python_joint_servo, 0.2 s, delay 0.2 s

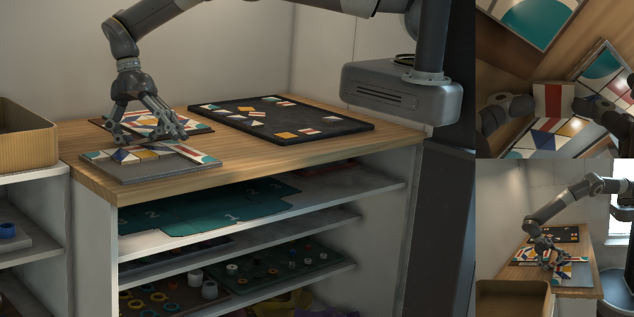R joints -46 75 -33 52 14 98 130, 580 385 20, -37 2 -93, -77 -57 29, 42, tips 0 -35 158, 30 99 175, 0 30 159, -30 102 173. Torso joints 766. Base. Camera -820 1243 498, 73 -61 -30, -63 -78 4
arm.servo_j([-0.796, 1.308, -0.576, 0.915, 0.241, 1.712, 2.262])
arm.gripper.move(0.042)
arm.move_thumb(0.000, -0.035, 0.158)
arm.move_index(0.030, 0.099, 0.175)
arm.move_middle(0.000, 0.030, 0.159)
arm.move_ring(-0.030, 0.102, 0.173)
torso.move(0.766)
base.move(0.000, 0.000, 0.000)

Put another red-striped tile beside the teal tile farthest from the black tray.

arm.servo_j([-0.799, 1.296, -0.577, 0.924, 0.236, 1.717, 2.259])
arm.gripper.move(0.027)
arm.move_thumb(0.000, -0.029, 0.156)
arm.move_index(0.030, 0.095, 0.176)
arm.move_middle(0.000, 0.021, 0.156)
arm.move_ring(-0.030, 0.099, 0.175)
